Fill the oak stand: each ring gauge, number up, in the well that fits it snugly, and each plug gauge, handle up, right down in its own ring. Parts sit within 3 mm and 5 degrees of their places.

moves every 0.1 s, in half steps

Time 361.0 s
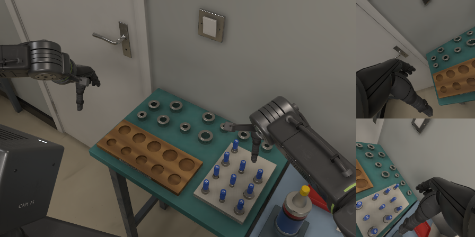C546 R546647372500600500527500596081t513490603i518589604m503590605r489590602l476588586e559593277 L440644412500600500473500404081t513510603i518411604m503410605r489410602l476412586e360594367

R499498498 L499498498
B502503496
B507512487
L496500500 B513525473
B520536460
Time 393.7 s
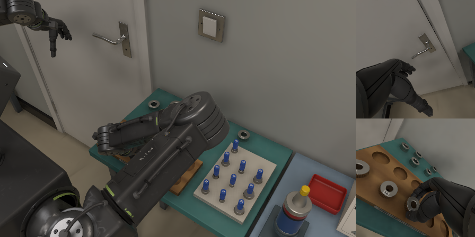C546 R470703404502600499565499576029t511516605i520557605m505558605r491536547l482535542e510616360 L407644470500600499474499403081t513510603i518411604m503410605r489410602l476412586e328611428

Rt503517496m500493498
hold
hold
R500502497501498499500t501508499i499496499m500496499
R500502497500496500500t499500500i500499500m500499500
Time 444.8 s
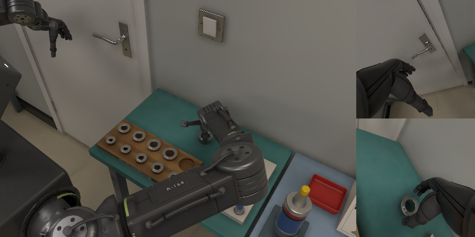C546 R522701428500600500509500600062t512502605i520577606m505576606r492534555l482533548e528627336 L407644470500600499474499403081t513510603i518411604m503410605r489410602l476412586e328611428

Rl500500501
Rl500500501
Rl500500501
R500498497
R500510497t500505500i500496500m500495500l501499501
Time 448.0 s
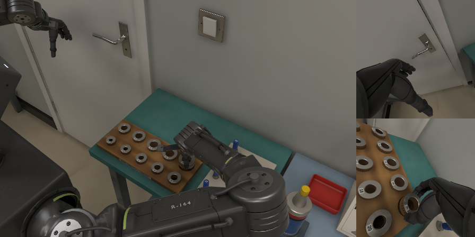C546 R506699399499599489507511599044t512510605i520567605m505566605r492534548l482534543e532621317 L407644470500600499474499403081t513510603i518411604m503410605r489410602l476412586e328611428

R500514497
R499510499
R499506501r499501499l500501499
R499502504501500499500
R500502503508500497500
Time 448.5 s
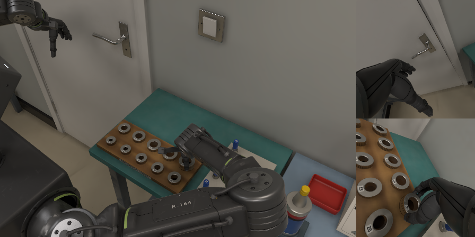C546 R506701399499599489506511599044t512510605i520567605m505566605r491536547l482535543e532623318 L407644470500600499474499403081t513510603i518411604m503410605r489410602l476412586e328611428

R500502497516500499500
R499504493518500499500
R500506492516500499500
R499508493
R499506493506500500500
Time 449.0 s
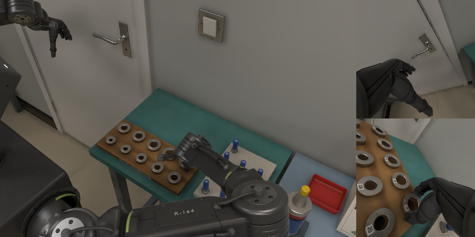C546 R506703399501600499506501600044t512510605i520566605m505566605r491536547l482536542e533627314 L407644470500600499474499403081t513510603i518411604m503410605r489410602l476412586e328611428

R499504496
hold
hold
hold
R500500497500502500500t500509499i500497500m500496499
R500500497500504500500t500499500i500499500m500499500
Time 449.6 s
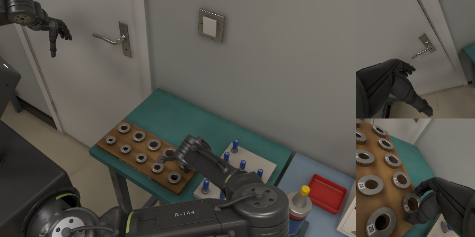C546 R506703399501600500506500600044t512510605i520566605m505566605r491536547l482536542e534628313 L407644470500600499474499403081t513510603i518411604m503410605r489410602l476412586e328611428

R500500497500506500500i500501500m500501500
R500496497500506500500t500498500i500501500m500501500
R503478492t500498500i500502500m500502500
R507458482t500497500i500503500m500503500
R521442456t500496500i499506500m500507500r500500502l500499503
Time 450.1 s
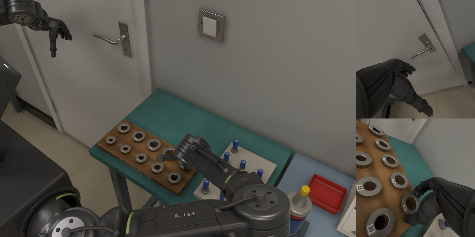C546 R506702398501600500510500600049t512507605i520569605m505569605r491536547l482536542e534627312 L407644470500600499474499403081t513510603i518411604m503410605r489410602l476412586e328611428

R534440429r500499503l500499502e497488398
R548450407i500503500m500504500r500498506l501498505e490506371
R554464395499498501500t501500500m500501500r500499503l500499502e482526360
R548478404l501498503e476532374
R540486421r500500502l501499502
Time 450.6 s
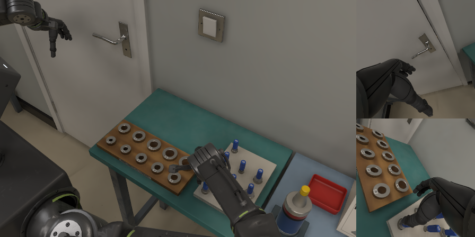C546 R516691381500600500509500600058t513504605i520574605m506575605r491534552l482533547e531628287 L407644470500600499474499403081t513510603i518411604m503410605r489410602l476412586e328611428

R524492450l501499502
R513496476500500500500
Rr500500502l500500501
hold
hold
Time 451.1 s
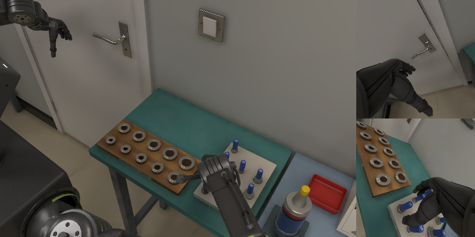C546 R519690375500600500509500600058t513504605i520574605m506575605r491534555l482532549e529631279 L407644470500600499474499403081t513510603i518411604m503410605r489410602l476412586e328611428

Rr500500501l500500501
R499514499t500505500i500495500m500495500
R499540499
R499550499i500495500m500495500
R499538499t500504500i500495500m500495500
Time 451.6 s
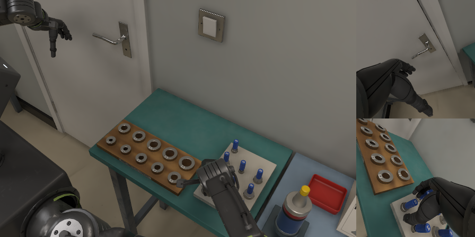C546 R519696375500600500509500600048t513509605i520569605m505570605r491534555l482532550e529632280 L407644470500600499474499403081t513510603i518411604m503410605r489410602l476412586e328611428

R499518499500500500500t500504500i500495500m500495500
Rt500504500i500495500m500495500
Rt500504500i500495500m500495500
Rt500504500i500495500m500495500
Rt500504500i500495500m500495500
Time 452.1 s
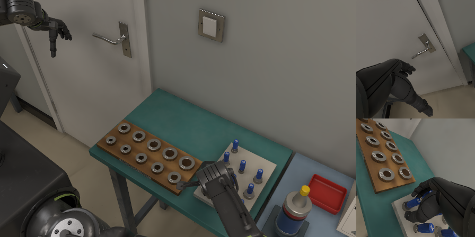C546 R519697375500600500509500600034t513515605i520561605m505562605r491534555l482532550e530632281 L407644470500600499474499403081t513510603i518411604m503410605r489410602l476412586e328611428

Rt500504500i500495500m500495500
Rt500504500i500495500m500495500
Rt500505500i500495500m500495500
Rt500505500i500495500m500495500
Rt499505500i500495500m500495500
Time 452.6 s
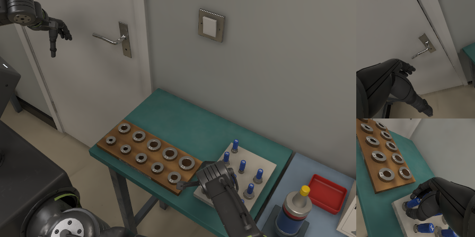C546 R519697375500600500509500600020t513521605i520553605m505554605r491534555l482532550e530632281 L407644470500600499474499403081t513510603i518411604m503410605r489410602l476412586e328611428

Rt499505500i500495500m500495500
Rt500505500i500495500m500495500
Rt500505500i500494500m500494500
Rt500505500i500494500m500494500
R500498497t500502499i500498499m500499499
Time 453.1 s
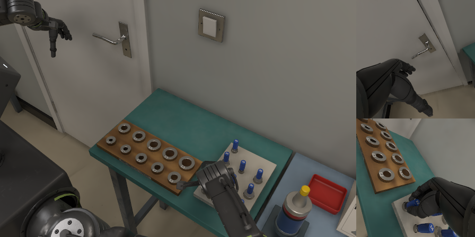C546 R519697375500600500509500600009t512525605i521547606m506548606r491534555l482532550e530632281 L407644470500600499474499403081t513510603i518411604m503410605r489410602l476412586e328611428

Rt501508498i499497499m500498498r500500499l500501499
Rt501513496i498496498m499496497r500500497l501500498
Rt502515495i498494497m499494497
Ri498493497m499493497l501500498
Ri498491497m500492497r500500498l501500498
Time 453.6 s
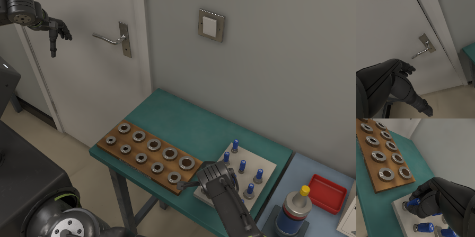C546 R519697375500600500509500600007t513528604i520548605m505548605r492534553l482533548e529632280 L407644470500600499474499403081t513510603i518411604m503410605r489410602l476412586e328611428

R499488499t501513496r500500498
R499468499r500500498l500500498
R490452507
R473446521i499492497r500500498l500500498
R451454544e517470554
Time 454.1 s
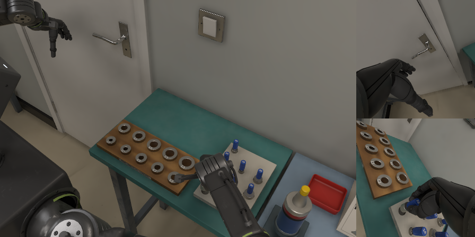C546 R517690377500600500509500600007t513527604i520547606m505547606r492534550l482533545e530631281 L407644470500600499474499403081t513510603i518411604m503410605r489410602l476412586e328611428

R429466565e523464591
R412482579r500501498l500501499e524464617
R405492586e517470636
R401498588
R401500588
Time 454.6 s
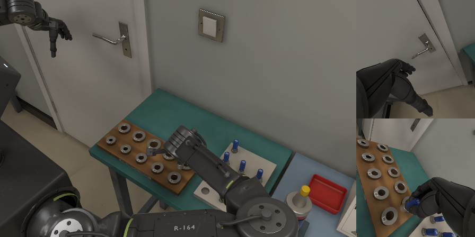C546 R499687394500600499509501600007t513527604i521547606m505547606r492534548l482534544e533624304 L407644470500600499474499403081t513510603i518411604m503410605r489410602l476412586e328611428

R402502586
R402504586e476496643
R402504586e466496639
R401504588
R402502586
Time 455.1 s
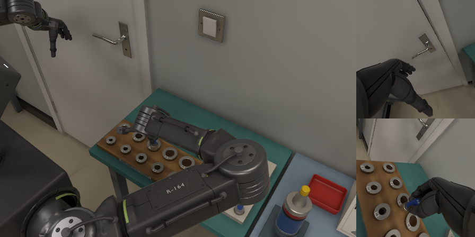C546 R478689412500600499509501600007t513527604i521547606m505547606r492534548l482534544e528623334 L407644470500600499474499403081t513510603i518411604m503410605r489410602l476412586e328611428

R402502586
R402502586e429506616
R404504588
R412502579
R425502566
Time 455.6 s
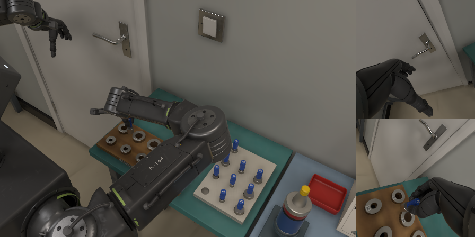C546 R458689430500600499509501600007t513527604i521547606m505547606r492534548l482534544e514625358 L407644470500600499474499403081t513510603i518411604m503410605r489410602l476412586e328611428

R449500545
R473500524
hold
hold
hold
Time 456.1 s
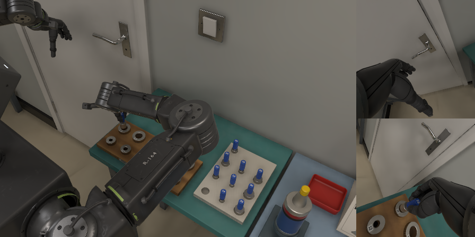C546 R453690435500600500509500600007t513527604i521547606m505547606r492534548l482534544e508626364 L407644470500600499474499403081t513510603i518411604m503410605r489410602l476412586e328611428

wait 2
R500498497
R500500497
R501504499
R501510499
R501512499
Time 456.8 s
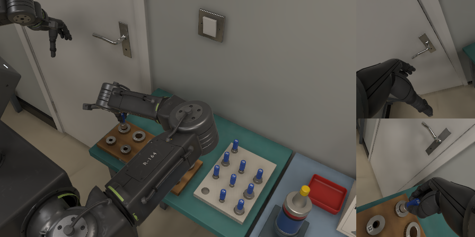C546 R453691435500600500509500600007t513527604i521547606m505547606r492534548l482534544e508627364 L407644470500600499474499403081t513510603i518411604m503410605r489410602l476412586e328611428

R501514499
R500512497
R500512497
R500512497
R500514497
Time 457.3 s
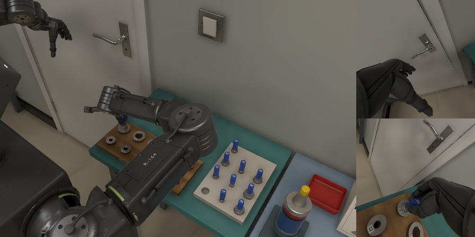C546 R453694435500600500509500600007t513527604i521547606m505547606r492534548l482534544e508629365 L407644470500600499474499403081t513510603i518411604m503410605r489410602l476412586e328611428

R500514497e496502504
R500514497e496502504
R500512497
R500508497
hold
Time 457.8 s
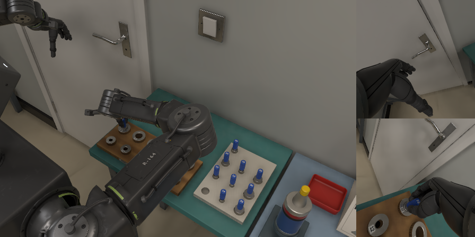C546 R453697436500600500509500600007t513527604i521546606m505547606r492534548l482534544e507630365 L407644470500600499474499403081t513510603i518411604m503410605r489410602l476412586e328611428

hold
R500500497500498500500t500511497i498494498m500494497r500501499l500501499
R500500497500496500500t500504499i499498499m500498499l500501500
R500500497500494500500t500499500i500501500m500501500r500499500l500500501
R500496497500494500500t500499500i500501500r500499501l500499501
R500474497t500498500i500502500m500502500
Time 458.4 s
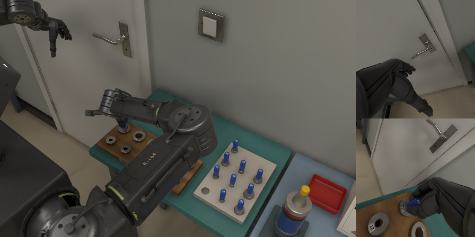C546 R453697436500600500506500600011t513525605i521548606m505549606r492534548l482534544e507630365 L407644470500600499474499403081t513510603i518411604m503410605r489410602l476412586e328611428

R503450494t500498500i500502500m500502500
R516434487t500495500i500506500m500506500
R533434476t500493500i500510500m500510500r500500502l500500502
R561452456500502500500t500495500r500501504l501500503e545464446
R586470439t500498500i499505500m500504500r500500504
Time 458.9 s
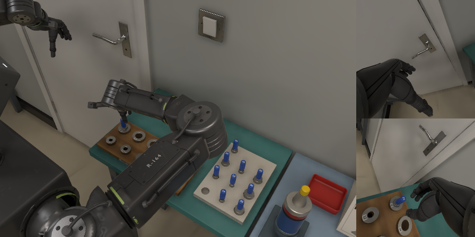C546 R460685431500600500506500600027t512519605i521558606m506559606r492534551l482533546e512623360 L407644470500600499474499403081t513510603i518411604m503410605r489410602l476412586e328611428

R605488426
R613500424r500500502l500500501
R615506422r500500502l500500501e565504390
R615508422l500500501e557502384
R613508421499502499500r500500502l500500501e548502381
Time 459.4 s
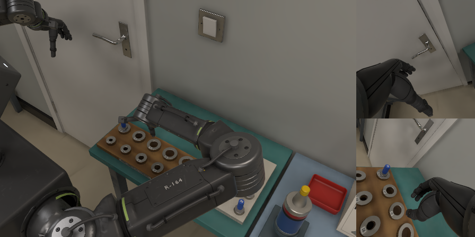C546 R481685418500600500506500600027t512519605i520559606m506559606r492534554l482533548e527622338 L407644470500600499474499403081t513510603i518411604m503410605r489410602l476412586e328611428

R613510421l500500501e541506377
R613510421l500500501e531508378
R613510421l500500501e523510378
R615510422500502500500e514512378
R615508422e506514384
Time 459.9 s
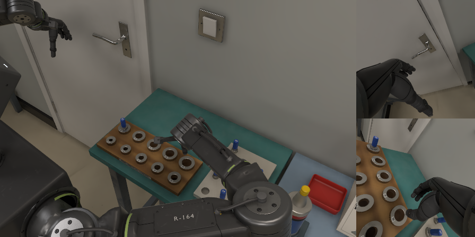C546 R507687400500600500507500600027t512519605i520559606m506559606r492534555l482533549e533624312 L407644470500600499474499403081t513510603i518411604m503410605r489410602l476412586e328611428

R613510424e499516394
R612508422e493516400
R612510422
R610508424499502499500
R598506434
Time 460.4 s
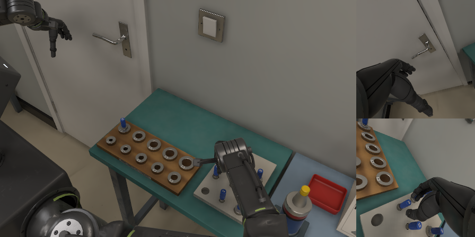C546 R529689386500600500508500600027t512519605i520559606m506559606r492534555l482533550e532628290 L407644470500600499474499403081t513510603i518411604m503410605r489410602l476412586e328611428

R576506446
R547504467
R523502483
R506498494
hold
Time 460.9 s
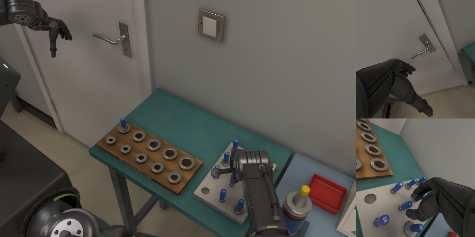C546 R539690379500600500509500600027t512519605i520559606m506559606r492534555l482533550e530630283 L407644470500600499474499403081t513510603i518411604m503410605r489410602l476412586e328611428

hold
hold
R499528499t500506500i500493500m500494500
R497552500
R497550500t500506500i500493500m500494500
R497528500501500501500t500505499i500493499m500493499
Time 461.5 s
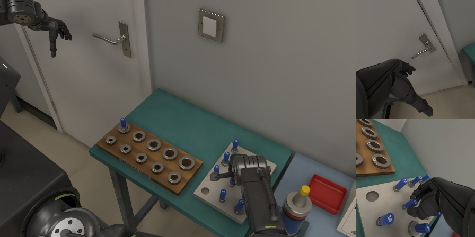C546 R539696379500600500509500600016t513524605i520552606m506553606r492534555l482533550e531631285 L407644470500600499474499403081t513510603i518411604m503410605r489410602l476412586e328611428

Rt500505500i500493500m500494500
Rt500505500i500494500m500494500
Rt500502499i500499499m500499499
Rt501507498i499497498m499497498r500500499
Rt502513495i499495497m499495496r500500497l500500498
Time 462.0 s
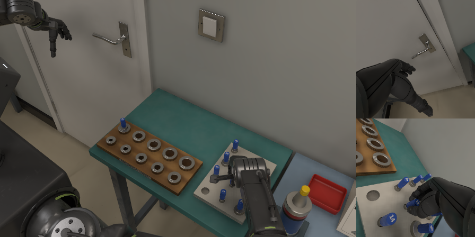C546 R539697379500600500509500600010t512526605i520548606m506549606r492534555l482533550e531632285 L407644470500600499474499403081t513510603i518411604m503410605r489410602l476412586e328611428

Rt502514495l501500498
Ri498493497m500493497
R497494497t501512496r500500498l501501498
R499478499i498492497r500500498l500500498
R496458499r500500498l500500498
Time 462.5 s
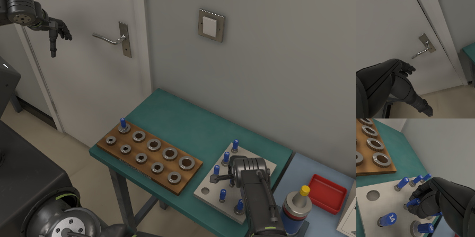C546 R539697379500600500509500600007t513528604i520548605m505548605r492534551l482534546e531632284 L407644470500600499474499403081t513510603i518411604m503410605r489410602l476412586e328611428

R477448508e499478501
R451448521r500500498l500500498e503476514
R419460535
R395474545
R381488551i498493498r499501498l500501499
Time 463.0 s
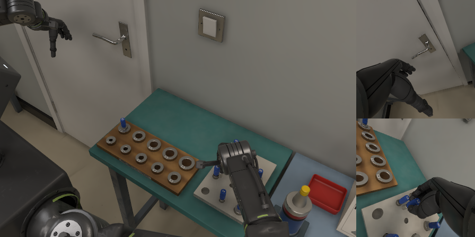C546 R528688384500600500509500600007t513528604i520548605m505548605r492534549l482534544e532628288 L407644470500600499474499403081t513510603i518411604m503410605r489410602l476412586e328611428

R376496554
R374500555e511484596
R374502555e507484606
R376502554e500488616
R374504552e494492619
